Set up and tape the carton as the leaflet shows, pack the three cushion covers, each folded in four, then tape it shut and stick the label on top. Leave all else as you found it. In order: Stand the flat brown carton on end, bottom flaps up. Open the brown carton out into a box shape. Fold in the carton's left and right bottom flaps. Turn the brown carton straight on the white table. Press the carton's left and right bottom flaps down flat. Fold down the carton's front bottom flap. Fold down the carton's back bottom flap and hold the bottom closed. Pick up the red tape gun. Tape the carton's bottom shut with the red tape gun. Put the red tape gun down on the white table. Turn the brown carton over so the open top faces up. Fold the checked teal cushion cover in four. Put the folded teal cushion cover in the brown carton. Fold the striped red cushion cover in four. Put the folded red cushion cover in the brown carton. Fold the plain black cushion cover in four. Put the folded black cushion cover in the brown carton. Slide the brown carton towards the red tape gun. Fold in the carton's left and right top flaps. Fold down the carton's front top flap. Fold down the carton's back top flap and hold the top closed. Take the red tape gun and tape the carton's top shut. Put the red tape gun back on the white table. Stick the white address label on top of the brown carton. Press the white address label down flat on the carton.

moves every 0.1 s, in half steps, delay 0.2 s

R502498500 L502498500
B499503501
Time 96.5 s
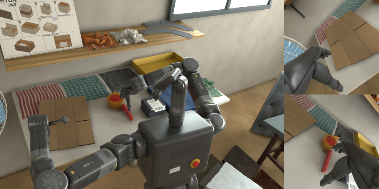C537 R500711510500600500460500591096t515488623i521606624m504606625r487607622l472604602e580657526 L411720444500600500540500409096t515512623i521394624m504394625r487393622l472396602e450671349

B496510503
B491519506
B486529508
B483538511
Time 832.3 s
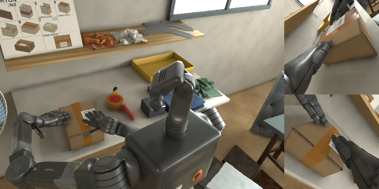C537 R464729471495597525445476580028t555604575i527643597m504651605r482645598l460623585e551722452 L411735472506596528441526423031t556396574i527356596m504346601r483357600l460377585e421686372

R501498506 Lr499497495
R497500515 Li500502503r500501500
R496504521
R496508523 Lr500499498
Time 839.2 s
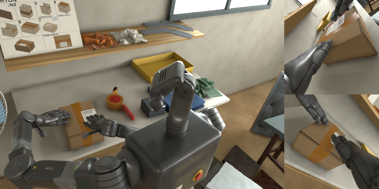C537 R465728464493598519452480585028t555604575i527643597m505651604r482645597l460623585e549720455 L411734472503596526440523423030t556396574i526357597m504347602r482355597l460377585e420684372

R491502542m500499500
R489504543m500499500e498498502 Li500505505
R491510540m500504495e499502496
R492516534e501502496
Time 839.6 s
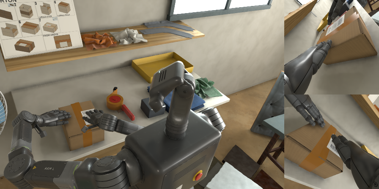C537 R462729474492598519452479585027t555604575i527643596m505649608r482645597l460623585e549719456 L411734472503596526440523423030t556396574i527356597m504347602r482355597l460377585e420684372

R496518523
R500518510
R503516504
R502512500m500502498
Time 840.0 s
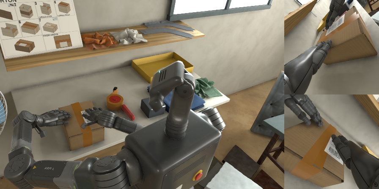C537 R461732480491598519452479585028t555604575i527643596m505651606r482645597l460623585e550720456 L411734472503596526440523423030t556396574i527357597m504347602r482355597l460377585e420684372

R502512502m500502498
R500514502m500501498
Rm500501498
Ri500501500
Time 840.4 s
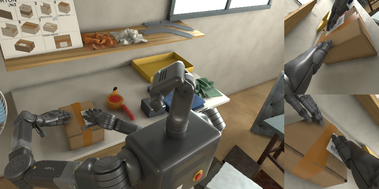C537 R461734480491597520452478585030t555604575i527643596m505655601r482645597l460623585e551721456 L411734472503596526440523423030t556396574i527357597m504347602r482355597l460377585e420684372

Ri500501500m500499500
R502506500i500499502 Lm501505505
R505506493m500499500
R510504486i500499501m500498500r501499501
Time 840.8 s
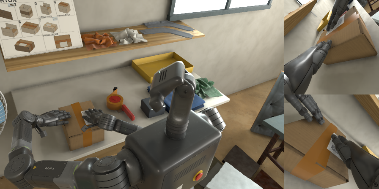C537 R460735480490597521453477585031t555604575i527645595m504655600r482645597l460623585e551721455 L411734472503596526440523423030t556396574i526357597m504347602r482355597l460377585e420684372

R513504479m500499500
R513504479m500500498 Li500505506
R511504480i499498502m500496502
R511502480i499497503m500495504
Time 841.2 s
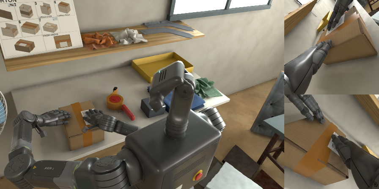C537 R462735478490597521452477585032t555604575i527645595m504656598r483646597l460623585e552722454 L411734472503596526440523423030t556396574i527356597m504347602r482355597l460377585e420684372

R510502478m499497503 Li500505505
R511504480i500497503m499498503r500498502
R511504480i501497503m500498504r500498502
R511504480i501497504r500498503
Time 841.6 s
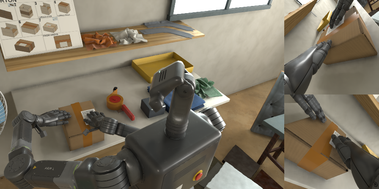C537 R464735473490597521452477585031t555604575i526644595m504655598r483646596l460623585e553723452 L411734472503596526440523423030t556396574i527356597m504347602r482355597l460377585e420684372

R512504477i501498503m500497505 Li500505506
R512504477i501497504m500496505
R513504479m500496505 Lm500505506
R511504480m500497504 Li500505505
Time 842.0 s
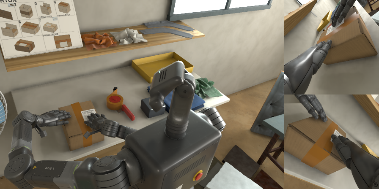C537 R466735469490597521453477585031t555604575i527644596m504655599r483646597l460623585e554725451 L411734472503596526440523423030t556396574i527356597m504347602r482355597l460377585e420684372

R511506480i500497504m500496504r499497502 Li500504504
R510506478m501496505 Li500505504
R512506477i500497503r500498501 Li500505505
R513506479i500495505m501496505r500498503
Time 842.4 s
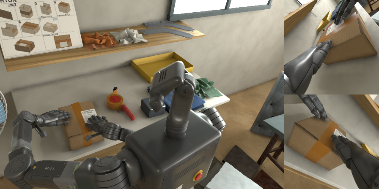C537 R467735466490597521453477585031t555604575i527644596m504655600r482645598l460623585e555726449 L411734472503596526440523423030t556396574i527356597m504346602r482355597l460377585e420684372

R513506479i500496504m500495506r500497503 Li500506507
R513506479r500498503 Li500506506
R512506477m500494506r500499501
R511506480i499497503m500494506r501499502 Lm501505505
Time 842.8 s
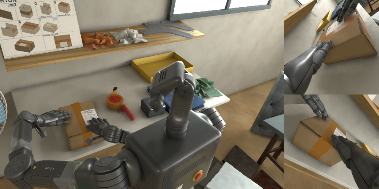C537 R469734462490597521453476585030t555604575i527643597m505655600r482644598l460623585e556726447 L411734472503596526440523423030t556396574i527357597m504346602r482355597l460377585e420684372

R508506486r501499501 Li501506506
Rm500494507 Li501505506
Ri500498502
Li500506507
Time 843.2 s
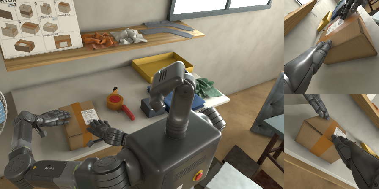C537 R470734458490597521453476585030t555604575i527643598m504654601r482644598l460623585e557727446 L411734472503596526440523423029t556396574i527357597m504347602r482355597l460377585e420684372

Li500506506
Rm501493508r500500501
R504504499 L502510498
R502496500r500499500 L502500498
R502484502498500498500r500501498 L500486498
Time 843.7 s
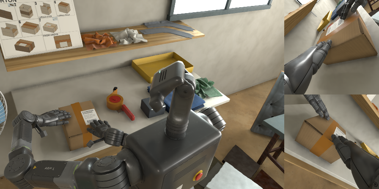C537 R471734458490597521453476585030t555604575i527643597m504654601r482645598l460623585e557727446 L411734472503596526440523423030t556396574i527357597m504347602r482355597l460377585e420684372

R504470499502500502500e488492510 L499468496496500503500
R508458499509500504500i500502499m500495505r500503497e490492512 L501452492502498498500i500502503
R518454499516498507500i500502498m500503497e506500501 L503444481507494493500i500497498m500497497
R530458499520496509500m499505494e523510492 L502448467508488490500i500495495m499496496
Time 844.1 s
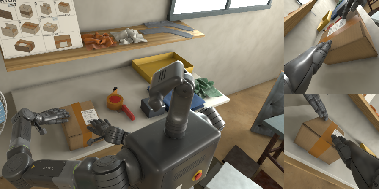C537 R471729459489596524453473584026t555604575i527642599m505647609r483644600l460623585e555726447 L410728471503597526441522423025t556396574i527362602m505351607r482355597l460377585e419681370

R540468499522494508500i500500499m499505494r500501498e535512500 L500460455510482488500m499496496
R543474500521496506500i500499500 L499468449510480488500i500498497
R541474503518498507500i500503496r500499500 L499472449510482488500
R541476503515498505500r500499501 L501474449510482488500
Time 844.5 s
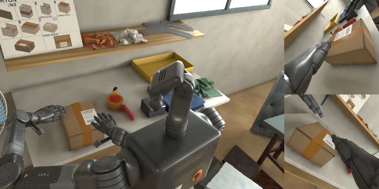C537 R477722459483591537452460578028t555604575i526641601m504652603r483645597l460623585e559728447 L410720464507594532451531419030t556396574i527357598m504347602r482355597l460377585e416680360

R541478503513498504500 L503476447508482488500
R539480501511498504500 L504478444508482490500
R539482501511500504500i500499500 L504480444509484492500
R539482503509500504500i501503496 L506484444507484493500
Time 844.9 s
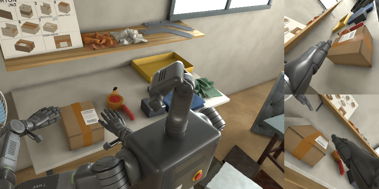C537 R485717460479586546453450572028t555604575i526641601m504653602r483645597l460623585e567729450 L410715453510591540465540415030t556396574i527357597m504346602r482355597l460377585e416678343

R537484503507500505500 L506486442505484493500
R537486503507500503500e530506495 L506490442505484495500
R537490503504502501500e533512478 L506492444505484495500
R535492502504502501500e533514470 L506494446505486495500
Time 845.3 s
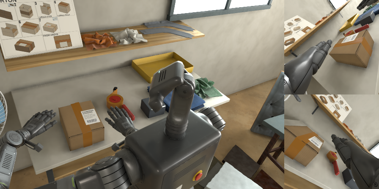C537 R493713460476582552454443569028t555604575i527640601m504653602r483645598l460623585e573729453 L410712441509589545478546414030t556396574i527357597m504346602r482355597l460377585e419674327

R527494501i500499500e528512473 L504496455506488497500
R521496502500502502500i500503496e520508478 L504498469504492497500
R511496504e510504488 L503500485
R503500504500500500500e503502495
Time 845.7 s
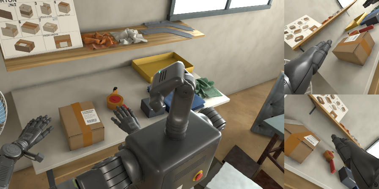C537 R499712460475581554456441568027t555604575i526639602m504653602r483645598l460623585e581732447 L411711429507586550488551415030t556396574i527357597m504346602r482355597l460377585e423664313

hold
Ri500499500
Ri500503496
hold
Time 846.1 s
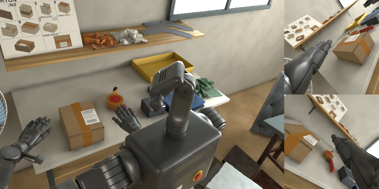C537 R500712460475581554456441568028t555604575i526640601m504653602r483645598l460623585e582732446 L411711429507586550489551414030t556396574i527357597m504346602r482355597l460377585e423664313

L501500504
R501500504 L499500504
R499500504i500499500
Ri501503497
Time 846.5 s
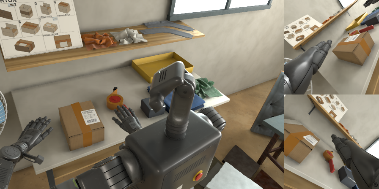C537 R500712460475581554456441568028t555604575i526641600m504653602r483645598l460623585e582732446 L411711429507586550489551414030t556396574i527357597m504346602r482355597l460377585e423664313

hold
hold
Ri500500499
Ri500500499
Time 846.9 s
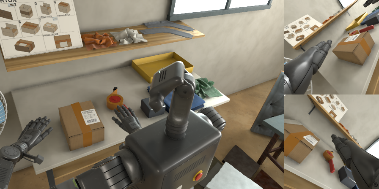C537 R499712461475581554456441568029t555604575i527642599m504653602r483645598l460623585e582732446 L411711429507586550489551414030t556396574i527357597m504346602r482355597l460377585e423664313

Ri500500499
Ri500503496
hold
hold
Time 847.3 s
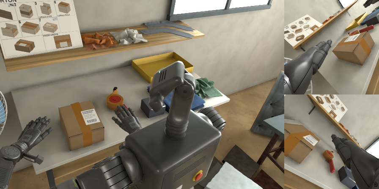C537 R499712461475581554456441568028t555604575i526640602m504653602r483645598l460623585e582732446 L411711429507586550489551414030t556396574i527357597m504346602r482355597l460377585e423664313

hold
hold
hold
hold
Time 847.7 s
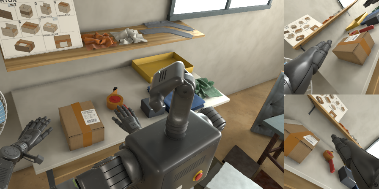C537 R499712461475581554456441568028t555604575i526640601m504653602r483645598l460623585e582732446 L411711429507586550489551414030t556396574i527357597m504346602r482355597l460377585e423664313

hold
hold
hold
hold
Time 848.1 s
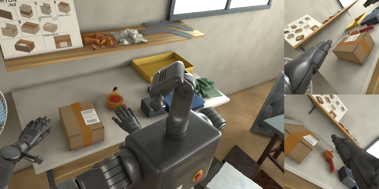C537 R499712461475581554456441568028t555604575i526640601m504653602r483645598l460623585e582732446 L411711429507586550489551414030t556396574i527357597m504346602r482355597l460377585e423664313

done
